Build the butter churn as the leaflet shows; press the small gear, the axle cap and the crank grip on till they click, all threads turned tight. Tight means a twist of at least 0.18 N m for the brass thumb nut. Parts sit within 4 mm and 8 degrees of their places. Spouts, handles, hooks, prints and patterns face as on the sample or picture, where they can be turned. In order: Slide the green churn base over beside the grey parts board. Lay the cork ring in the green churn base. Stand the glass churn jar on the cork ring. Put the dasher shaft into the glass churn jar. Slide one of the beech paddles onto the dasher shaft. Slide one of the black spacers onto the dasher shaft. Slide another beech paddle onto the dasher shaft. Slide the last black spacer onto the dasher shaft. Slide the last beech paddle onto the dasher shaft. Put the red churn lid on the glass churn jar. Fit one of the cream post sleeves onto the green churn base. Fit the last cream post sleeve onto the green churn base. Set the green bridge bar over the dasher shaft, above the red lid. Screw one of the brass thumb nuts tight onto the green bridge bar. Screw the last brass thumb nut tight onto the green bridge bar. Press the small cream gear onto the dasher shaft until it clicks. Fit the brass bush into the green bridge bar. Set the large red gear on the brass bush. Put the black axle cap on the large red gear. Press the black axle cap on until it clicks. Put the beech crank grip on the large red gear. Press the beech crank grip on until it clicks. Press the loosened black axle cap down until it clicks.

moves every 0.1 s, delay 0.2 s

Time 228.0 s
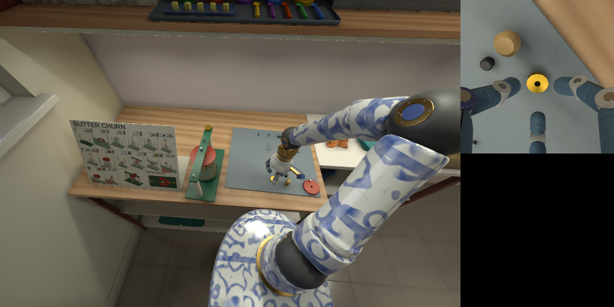C555 R557671342499600501402499482041t500471646i525514646m475515646e579545295

R500505500500492499500
R500509500499486499500
R500513501499488499500
R500515501500493500500
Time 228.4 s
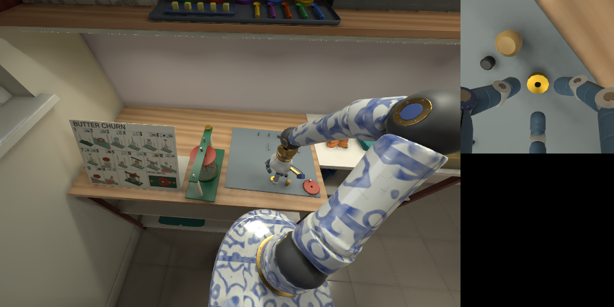C555 R557672342499600501403500474041t500471646i525514646m475515646e580547297

R500513500
R500510499
hold
R500501500
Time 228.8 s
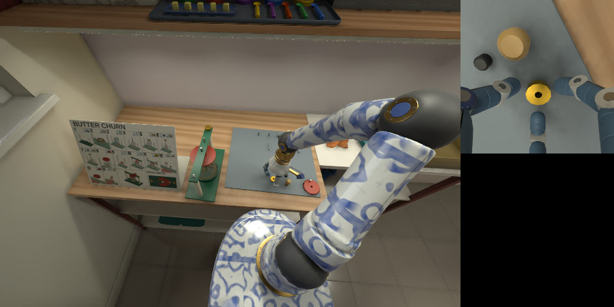C555 R557679342499600500406499465041t500471646i525514646m475515646e581550301

hold
Rt500505500i496497500m504497500
Rt500510500i492495500m508494500
Rt500503499i496498499m503497499
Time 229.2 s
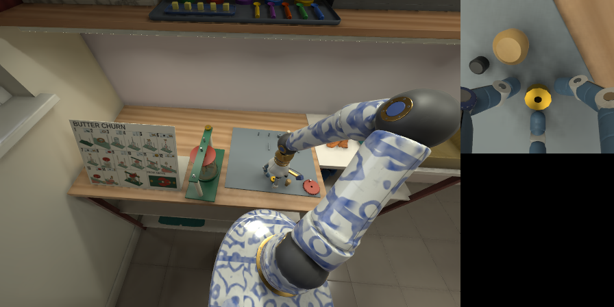C555 R557679342499600500406499465036t500474646i523513646m477514646e581550301

Rt500501500i499500500m500499500
Rt500503500i497498500m503499500
Rt500503499i497498499m503499499
Rt500501500i499500500m501500500
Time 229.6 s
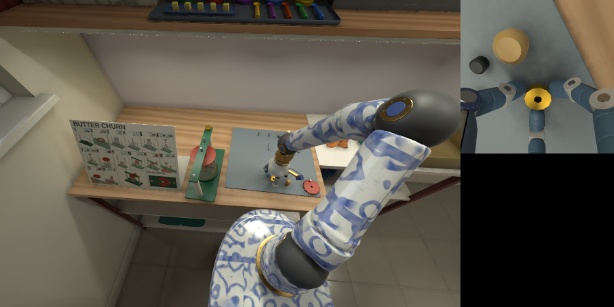C555 R557679342499600500406499465027t500479646i519511646m481511646e581550301

Ri499500500
Rt500504499i495497498m504497499
Rt500507497i491495496m509495496
Ri491495496
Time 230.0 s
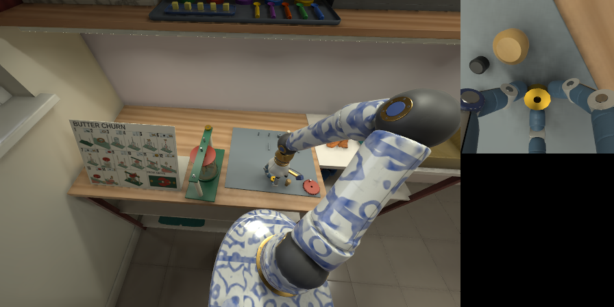C555 R557679342499600500406499465025t500480646i518510646m482511646e581550301

Rt500506498
R500496500
R500491500t500506498
R500488500i492495496
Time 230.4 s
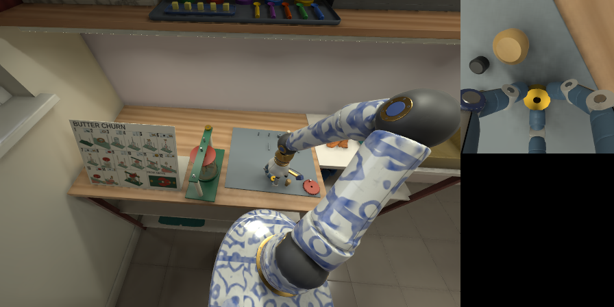C555 R557679342499600500406499465023t500481646i517510646m483510645e581550301

R500486499
R500488500t500507497i491494496m508495496
R500494500
hold
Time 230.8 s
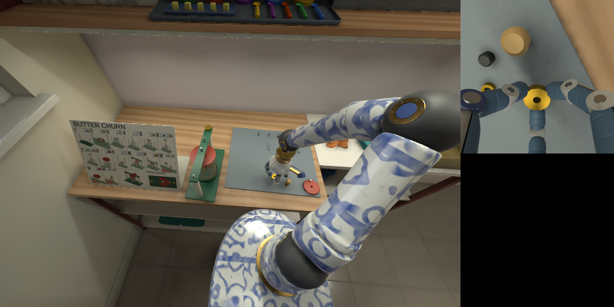C555 R557673342500600500406500465022t500481646i516510646m483510645e581547297

hold
R490494498500497500500e498498498
R479487495500493500500e493493495
R468480492500485500500e488490492
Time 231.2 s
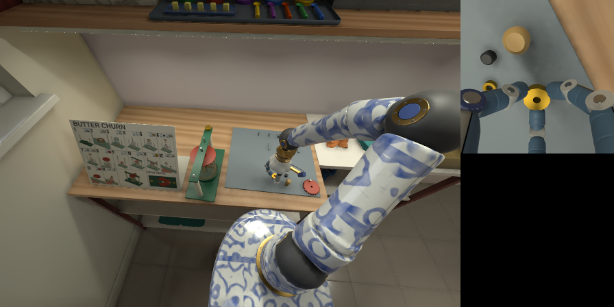C555 R553671342499600500407500462022t500481646i516510646m483510645e580546296

R461476491500476500500e488491492
R460476491500470500500e491493493
R463478492500468500500e495496496
R465479493500467500500e498499499
